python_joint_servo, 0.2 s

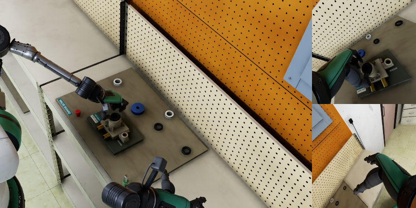R joints 105 47 -53 99 -109 92 -64, 550 -150 434, 44 70 -56, 70 -66 -28, 96, tips 15 -12 123, 21 106 124, 4 106 125, -13 107 122, -28 104 102. L joints 3 123 -9 125 73 -45 79, 452 380 102, 2 -5 -100, -90 -45 0, 26, tips 17 -19 107, 16 -75 108, 6 -44 71, -10 -42 61, -22 -40 56. Torso joints 283. Base. Camera 321 -584 1261, 20 64 -74, 98 -20 8
right.servo_j([1.829, 0.815, -0.921, 1.732, -1.904, 1.607, -1.110])
right.gripper.move(0.096)
right.move_thumb(0.015, -0.012, 0.123)
right.move_index(0.021, 0.106, 0.124)
right.move_middle(0.004, 0.106, 0.125)
right.move_ring(-0.013, 0.107, 0.122)
right.move_little(-0.028, 0.104, 0.102)
left.servo_j([0.045, 2.150, -0.161, 2.176, 1.269, -0.777, 1.386])
left.gripper.move(0.026)
left.move_thumb(0.017, -0.019, 0.107)
left.move_index(0.016, -0.075, 0.108)
left.move_middle(0.006, -0.044, 0.071)
left.move_ring(-0.010, -0.042, 0.061)
left.move_little(-0.022, -0.040, 0.056)
torso.move(0.283)
base.move(0.000, 0.000, 0.000)

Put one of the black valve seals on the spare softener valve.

left.servo_j([0.012, 2.171, -0.126, 2.173, 1.271, -0.808, 1.385])
left.gripper.move(0.025)
left.move_thumb(0.016, -0.020, 0.107)
left.move_middle(0.006, -0.044, 0.074)
left.move_ring(-0.010, -0.042, 0.063)
left.move_little(-0.022, -0.040, 0.057)
